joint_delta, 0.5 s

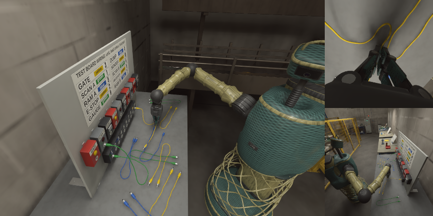R joints 145 79 35 115 -82 -85 -23, 591 -510 47, 0 1 -100, -81 58 0, 4. Torso joints 487. Base. Camera 969 321 831, -37 -72 -58, -90 44 2

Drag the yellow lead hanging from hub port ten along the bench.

R553606501490445407413497 B500500500
